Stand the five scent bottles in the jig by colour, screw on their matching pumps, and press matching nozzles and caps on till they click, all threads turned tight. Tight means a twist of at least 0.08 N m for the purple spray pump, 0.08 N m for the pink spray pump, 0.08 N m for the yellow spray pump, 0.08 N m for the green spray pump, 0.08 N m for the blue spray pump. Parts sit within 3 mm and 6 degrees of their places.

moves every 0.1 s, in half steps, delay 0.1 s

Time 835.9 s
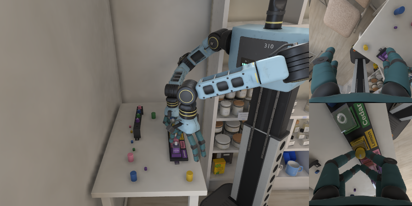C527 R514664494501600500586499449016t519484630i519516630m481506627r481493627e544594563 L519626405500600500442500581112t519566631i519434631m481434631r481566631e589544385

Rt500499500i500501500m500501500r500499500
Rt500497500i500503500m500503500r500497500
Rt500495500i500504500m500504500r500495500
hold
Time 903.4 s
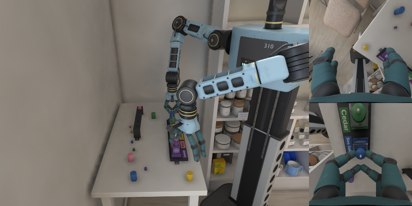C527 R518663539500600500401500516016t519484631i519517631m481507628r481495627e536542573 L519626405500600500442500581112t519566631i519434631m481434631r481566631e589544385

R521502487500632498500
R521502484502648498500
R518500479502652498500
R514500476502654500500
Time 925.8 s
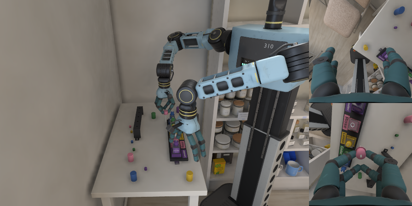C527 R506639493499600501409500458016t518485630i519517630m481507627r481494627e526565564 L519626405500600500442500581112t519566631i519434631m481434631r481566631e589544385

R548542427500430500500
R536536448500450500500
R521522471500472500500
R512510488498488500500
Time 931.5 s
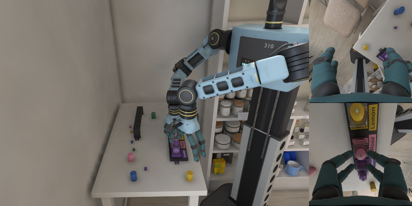C527 R516664475501600500600499500030t519477631i519523631m481522631r481478631e534599548 L519626405500600500442500581112t519566631i519434631m481434631r481566631e589544385

R523498510498356500500
R520498512498356500500
R517498517500356500500
R513498519500356500500
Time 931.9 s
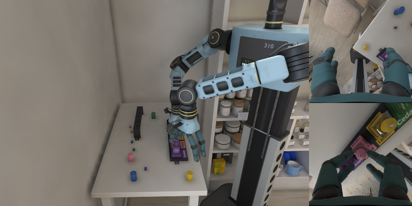C527 R519664476500600501560499580030t519477631i519523631m481522631r481477631e530593550 L519626405500600500442500581112t519566631i519434631m481434631r481566631e589544385

R509498520500356500500
R504498521498354500500
R500498522498354500500
R496498522500354500500
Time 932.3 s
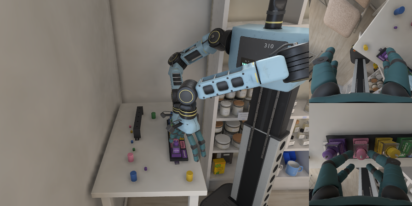C527 R520664479500600501492499600030t519477631i519523631m481522631r481477631e528589552 L519626405500600500442500581112t519566631i519434631m481434631r481566631e589544385

R493498519500356500500
R487498516500356500500
R484498511500356498500
R482498509500356498500
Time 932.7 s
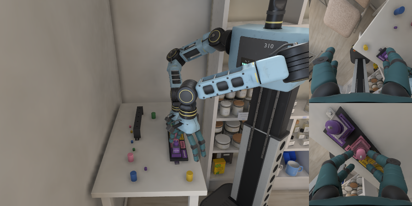C527 R519663482499600500421499562030t519477631i519523631m481522631r481477631e526584554 L519626405500600500442500581112t519566631i519434631m481434631r481566631e589544385

R481498505500354498500
R482498501498358500500
R484498497498378500500
R489498496500404500500
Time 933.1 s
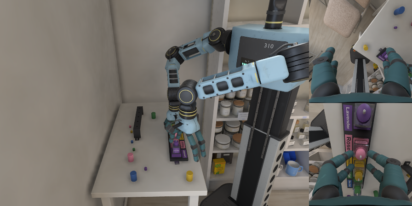C527 R515663483500600500401500484030t519477631i519523631m481522631r481477631e524581554 L519626405500600500442500581112t519566631i519434631m481434631r481566631e589544385

R494498497500440500500
hold
R502498498
hold
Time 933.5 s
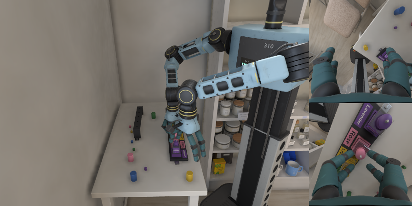C527 R513663483500600500418500443030t519477631i519523631m481522631r481477631e523580554 L519626405500600500442500581112t519566631i519434631m481434631r481566631e589544385

hold
hold
R502500500t500504500i500496500m500496500r500504500
R500500500t500510500i500490500m500490500r500510500
Rt500511500i500489500m500489500r500511500
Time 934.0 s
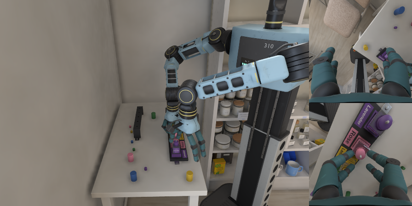C527 R513663483500600500418500443022t519481631i519519631m481519631r481481631e523580553 L519626405500600500442500581112t519566631i519434631m481434631r481566631e589544385

Rt500502499i500497499m500497499r500504499
Rt500504497i500492496m500494497r500506497
Rt500509495i500485493m500489494r500511494
Rt500510496i500484494m500488495r500512495
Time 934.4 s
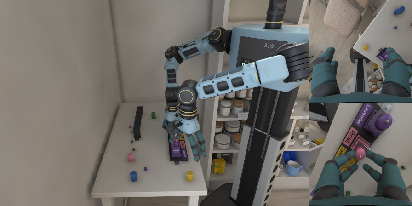C527 R513664483500600500418500443017t519484630i519516630m481510628r481490628e523580553 L519626405500600500442500581112t519566631i519434631m481434631r481566631e589544385

R504498501500504500500t500511496i500484494m500490496r500510496
R508496501500524500500
R511496504500550500500
R515498505500588500500
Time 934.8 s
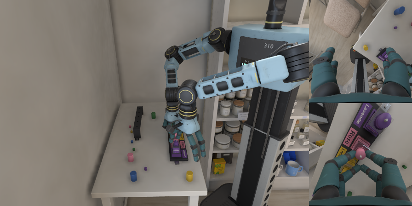C527 R513663483500600500414500449016t519484630i519516630m481506627r481494627e523580554 L519626405500600500442500581112t519566631i519434631m481434631r481566631e589544385

R522498504502620500500
R524498500502640500500
R527498497502648500500
R524498492500650502500
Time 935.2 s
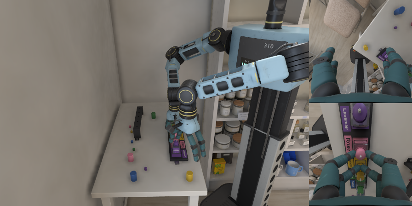C527 R516663484501600500401501512016t519484630i519516630m481506627r481494627e525581555 L519626405500600500442500581112t519566631i519434631m481434631r481566631e589544385

R523498488500652502500
R519500483500652502500
R516500480500652500500
R510498477500652500500
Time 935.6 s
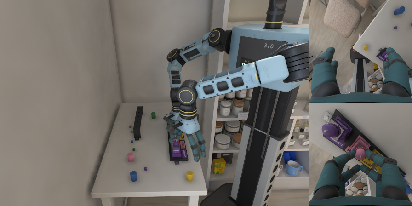C527 R519664482500600500445500583016t519484630i519516630m481506627r481494627e527585554 L519626405500600500442500581112t519566631i519434631m481434631r481566631e589544385

R506498477500652500500
R502498476502650500500
R498498477502650500500
R491498480502650502500
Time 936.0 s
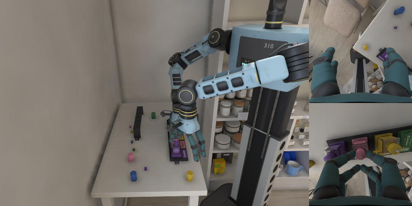C527 R520664478501600500528500596016t519484630i519516630m481506627r481494627e529590552 L519626405500600500442500581112t519566631i519434631m481434631r481566631e589544385

R487500483502652502500
R484500485500652502500
R481500491500652502500
R481498494500650502500
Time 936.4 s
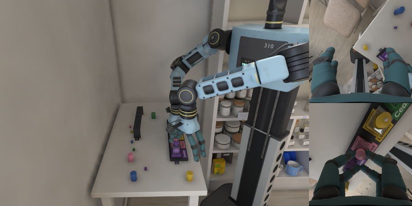C527 R517664475500600500595500531016t519484630i519516630m481506627r481494627e532597549 L519626405500600500442500581112t519566631i519434631m481434631r481566631e589544385

R480498500500646500500
R483498503500626500500t500510497i500483493
R489498504502600500500t500507498i500487495m500496498r500504498
R493498503502562502500t500503499i500496498m500499499r500501499
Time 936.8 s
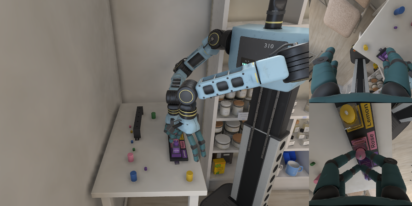C527 R514664475501600500593499463016t519484630i519516630m481506627r481494627e535600548 L519626405500600500442500581112t519566631i519434631m481434631r481566631e589544385

Rt500499500i500501500m500501500r500499500
R502498500500510500500t500497500i500503500m500503500r500497500
Rt500496500i500504500m500504500r500496500
hold
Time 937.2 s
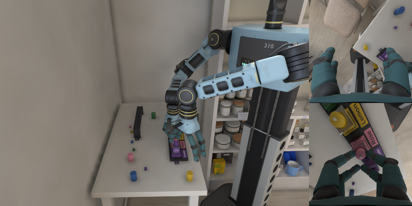C527 R513664475500600500584500446021t519482630i519519630m481508627r481492627e537601548 L519626405500600500442500581112t519566631i519434631m481434631r481566631e589544385

Rt500499500m500504501r500496501
Rt500499500m500508502r500492502
R504498499500496500500t500499500m500510503r500491503
R507498497500476500500t500498501i500501501m500509503r500492503
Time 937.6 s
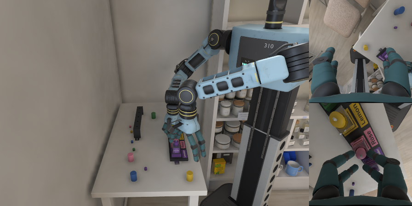C527 R513664475500600500584500446026t519479630i519522630m481514628r481485628e537601548 L519626405500600500442500581112t519566631i519434631m481434631r481566631e589544385

R511498496500448502500m500506502r500494502
R515500495500410502500
R521498498500380500500m500502501
R524498500500362500500
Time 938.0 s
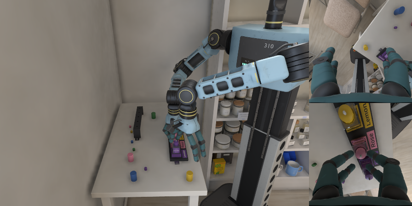C527 R515664475500600500599500485029t519478631i519523631m481521631r481479631e534599548 L519626405500600500442500581112t519566631i519434631m481434631r481566631e589544385

R526498503500354500500
R523498508500350500500r500499500
R522500514500350500500
R519498518500350498500
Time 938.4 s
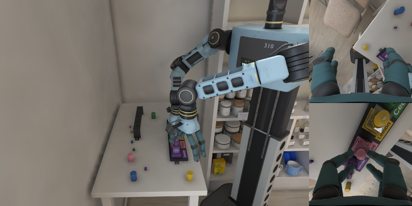C527 R518664475500600500583500556029t519478631i519523631m481522631r481478631e531595549 L519626405500600500442500581112t519566631i519434631m481434631r481566631e589544385

R515498519500350498500
R511498520500350500500
R506498523500350500500
R500498522498350500500
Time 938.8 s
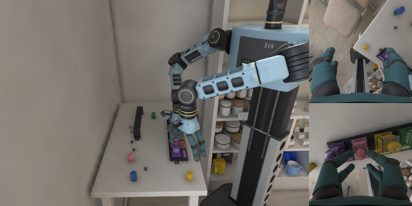C527 R520664479500600500501500600029t519478631i519523631m481522631r481478631e528588552 L519626405500600500442500581112t519566631i519434631m481434631r481566631e589544385

R496498522500350498500
R492500521500348498500
R487500516500348500500
R483498513500350500500
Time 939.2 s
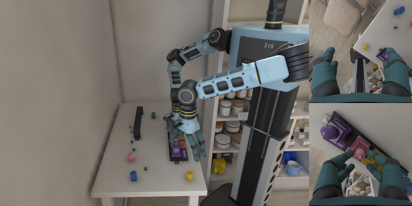C527 R519664482500600500432500574029t519478631i519523631m481522631r481478631e526585554 L519626405500600500442500581112t519566631i519434631m481434631r481566631e589544385

R482498509500350500500
R481498505500350500500
R480498498500352500500
R482498497500372500500
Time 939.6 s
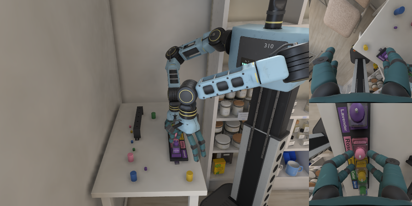C527 R516664484500600500400500497029t519478631i519523631m481522631r481478631e525581554 L519626405500600500442500581112t519566631i519434631m481434631r481566631e589544385

R487498496500400500500
R494498497500438500500
hold
R502498498500490500500
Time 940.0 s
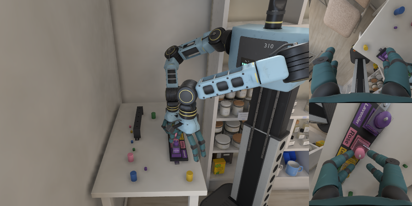C527 R513664483500600500416500445029t519478631i519523631m481522631r481478631e523580553 L519626405500600500442500581112t519566631i519434631m481434631r481566631e589544385

hold
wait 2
Rt500506500i500494500m500494500r500504500
Rt500511500i500489500m500489500r500510500
Rt500505499i500492498m500492498r500507499
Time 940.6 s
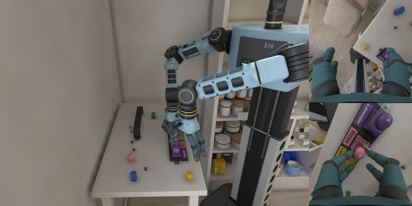C527 R513664483500600500417500444026t519479631i519522631m481521631r481478631e523580553 L519626405500600500442500581112t519566631i519434631m481434631r481566631e589544385

Rt500514493i500477489m500478489r500522490
Rt500526484i500461474m500465475r500536476
R504498499498504500500t500533479i500455463m500461467r500540467
R508498501500524500500t500531480m500468473r500532473
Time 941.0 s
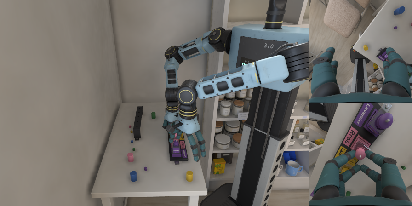C527 R513664483500600500417500444015t519485630i519516631m481505626r481494626e523580553 L519626405500600500442500581112t519566631i519434631m481434631r481566631e589544385

R511498504500552500500t500532480i500454462m500467472r500533472
R517498505500588500500
R522498504500620500500
R526498501500640500500
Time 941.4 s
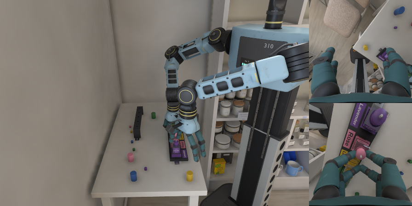C527 R514664484500600500404500473014t519486629i519516631m481504625r481495626e524581554 L519626405500600500441500581112t519566631i519434631m481434631r481566631e589544385

R527498497500648500500
R526500492500650500500
R523500486500650498500
R519500483500650498500
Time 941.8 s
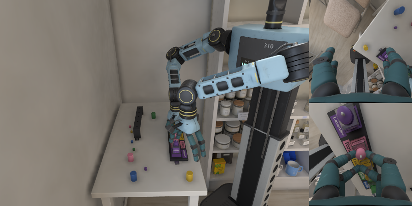C527 R518664483500600500415500553014t519486629i519516631m481504625r481495626e526584555 L519626405500600500442500581112t519566631i519434631m481434631r481566631e589544385

R516498480500652500500
R512498478500652500500
R506498477500652500500
R502500476500650500500
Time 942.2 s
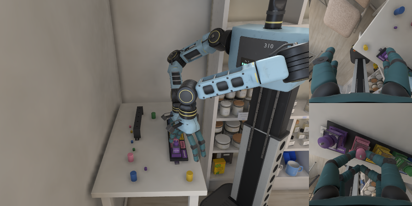C527 R520664481500600500475500597014t519486629i519516631m481504625r481495626e527587553 L519626405500600500442500581112t519566631i519434631m481434631r481566631e589544385

R496498477500650500500t499531481i500454461
R492498478502650500500
R487498481502650500500
R484500485502650500500
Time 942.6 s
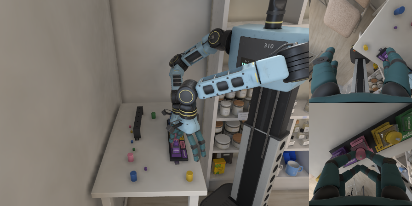C527 R519664476501600500566500575014t518486629i519516631m481504625r481495626e531594550 L519626405500600500442500581112t519566631i519434631m481434631r481566631e589544385

R481500491502650502500
R480500496500652502500
R480498500500648502500
R483498503500628502500
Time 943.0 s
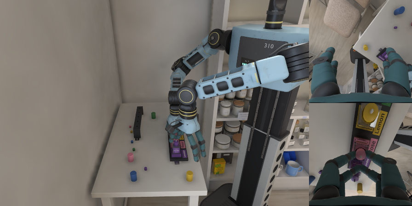C527 R516665475501600500600499499014t518486629i519516631m481504625r481495626e534599549 L519626405500600500442500581112t519566631i519434631m481434631r481566631e589544385

R487498504502600500500t501524488i500461474m500474481r500527481
R493500503502562500500t501509497i500485494m500490495r500510495
Rt500499500i500501500m500501500r500499500
Rt500497500i500503500m500503500r500497500
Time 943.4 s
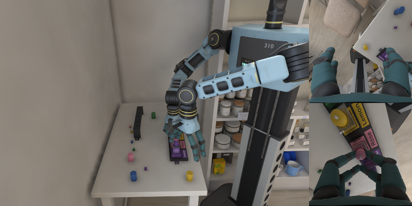C527 R513665475501600500586499449015t517485630i519516631m481504626r481494626e536601548 L519626405500600500442500581112t519566631i519434631m481434631r481566631e589544385

Rt500496500i500504500m500504500r500496500
hold
Rt500499500
Rt500501500i500502500
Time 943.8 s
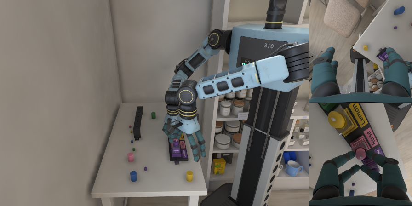C527 R513665475501600500584500445023t517481630i519521631m481509626r481489627e537601548 L519626405500600500442500581112t519566631i519434631m481434631r481566631e589544385

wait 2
R502484500
R502468500
R502448500i500499500
R502434500t500498500i500502500m500506501r500496501
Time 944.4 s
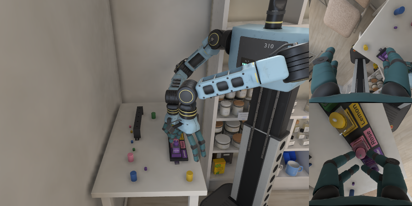C527 R513663475501600500584500445024t517482630i519521631m481509626r481489627e536601548 L519626405500600500442500581112t519566631i519434631m481434631r481566631e589544385

R502426500t501496501m500510503r500492503
R502426498t501496501m500511504r500490503
R502438498t501497501m500509503r500491503
R502452500t501498500i500501500m500507502r500494502
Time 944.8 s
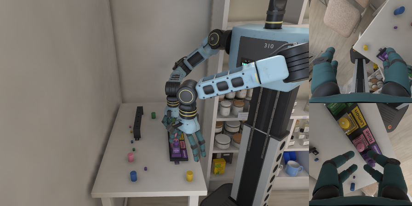C527 R513652475500600500584500445028t518478631i519523631m481517629r481483629e534598549 L519626405500600500442500581112t519566631i519434631m481434631r481566631e589544385

R502470500r500496501
Rt500499500
hold
hold
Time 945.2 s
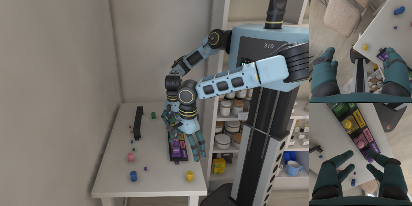C527 R513645476500600500584500445031t519476631i519524631m481523631r481477631e533597549 L519626405500600500442500581112t519566631i519434631m481434631r481566631e589544385

hold
B501499497
B505495488
B511489474
B518483460
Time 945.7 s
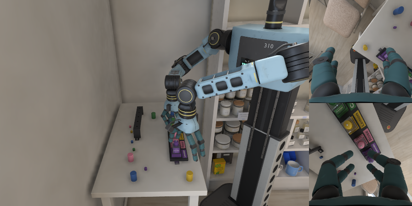C527 R512645478500600500583500444031t518476631i519524631m481523631r481477631e532597553 L517626407500600500443499582112t519566631i519434631m481434631r481566631e583544387

B523478447
B526474437
B529471429
B531468425
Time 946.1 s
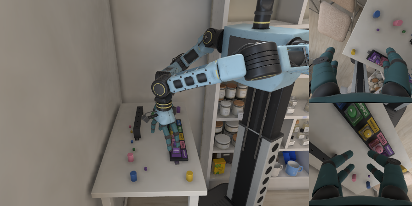C527 R499646498501600500573500431031t518476631i519524631m481523631r481477631e532597570 L492627428500600501457500590112t519566631i519434631m481434631r481566631e553544398

B532467422
B531467422
B530469425
B528471432
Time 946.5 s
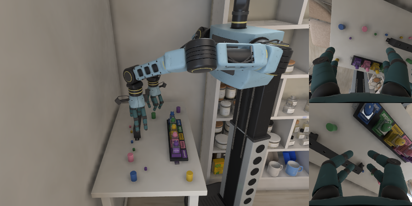C527 R489645526501600500558500418031t518476631i519524631m481523631r481477631e534597588 L468626459500600500475500597112t519566631i519434631m481434631r481566631e526544414

B525475440
B520479451
B515485463
B510491477
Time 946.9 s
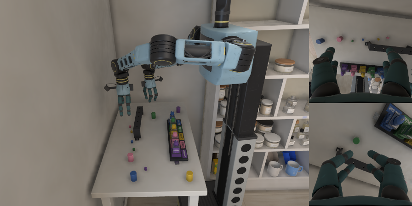C527 R484646553501600499542499409031t518476631i519524631m481523631r481477631e540597605 L452626490500600500493500600112t519566631i519434631m481434631r481566631e501544436

hold
hold
R503498494
hold
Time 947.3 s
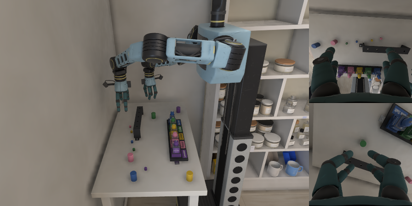C527 R484645559500600500539499408031t518476631i519524631m481523631r481477631e541597609 L449626497500600500497500600112t519566631i519434631m481434631r481566631e496544441

hold
hold
hold
hold
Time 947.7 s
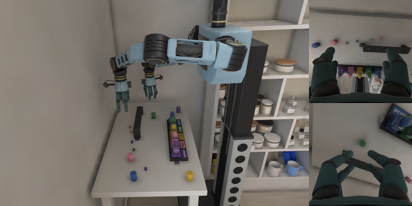C527 R484646559500600500539499408031t518476631i519524631m481523631r481477631e541597609 L450626497500600500497500600112t519566631i519434631m481434631r481566631e496544442

hold
R491490496500504500500i500499500 L505500493t500493500i500507500m500507500r500493500
R474482497500510500500t500504499i500494499m500495499r500505499 L508504491500498500500t500488500i500512500m500512500r500488500
R447480499500520500500t500503500i500497500m500498500r500502500 L510512490500496500500t500488500i500512500m500512500r500488500
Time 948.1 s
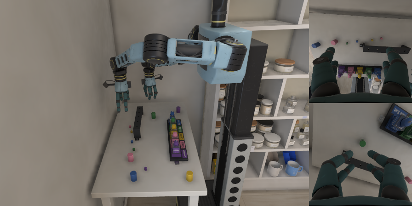C527 R483645559501600500538499407031t518476631i519523631m481523631r481477631e540597608 L450626497500600500497500600108t519562631i519437631m481437631r481563631e496544441

R425484497500528500500t500503499i500495499m500495499r500505499 L511520486500494500500t500489500i500511500m500511500r500489500
R412490494502536502500t500499501i500501501m500501501r500499501 L513530482500494500500t500489500i500511500m500511500r500489500
R408494493502540502500t500503499i500494499m500495499r500505499e433504453 L514536478500492500500t500489500i500511500m500511500r500489500
R408500493502540502500t500499501i500500501m500501501r500499501e433492457 L516542479500490500500t500489500i500511500m500511500r500489500
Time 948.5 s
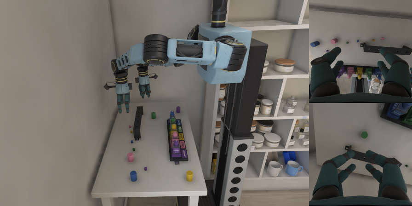C527 R473643559501600499525499403024t518479630i519520630m481520630r481480630e534599603 L451629495500600500494500600083t519549631i519450631m481450631r481550631e496545440

R413504496502536502500i500502501e436488460 L518546477500486500500t500489500i500511500m500511500r500489500
R431510498502528502500t500499501i500503501 L521550475500484500500t500489500i500511500m500511500r500489500
R452514497502520502500 L519554475500482500500t500488500i500511500m500511500r500489500
R474512497i500501500 L519554473500482500500t500488500i500512500m500512500r500488500
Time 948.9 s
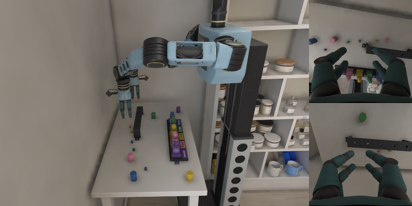C527 R458644558501600500504500400025t518479631i519520631m481520631r481480631e524598596 L453637492500600500487500599056t519535631i519462632m481462632r481538631e495547438

L519556475500482500500t500492500i500512500m500512500r500488500
L521556473500482500500t500494500i500506500m500506500r500494500
L519556475500480500500i500506499m500506499r500494499
L519556475500480500500t500496499i500505499m500505499r500495499e503538482
